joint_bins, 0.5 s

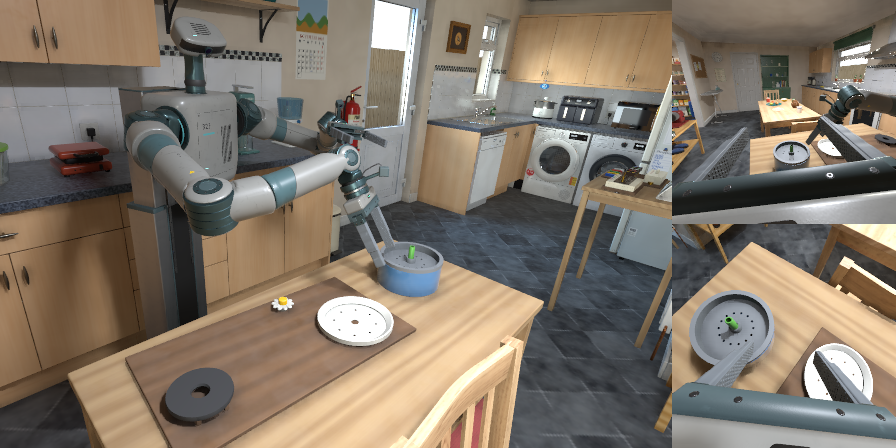R joints 77 33 -72 98 -126 87 59, 754 -166 134, 50 1 -86, 3 -100 0, 108. L joints 44 62 -33 142 38 -41 -128, 586 173 349, 78 -63 -7, -61 -78 13, 128. Torso joints 705. Base. Camera 940 -1083 583, -31 87 -38, 93 36 6

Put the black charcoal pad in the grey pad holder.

118 177 131 167 126 134 154 214 128 128 128 128 128 128 128 255 128 128 128 128
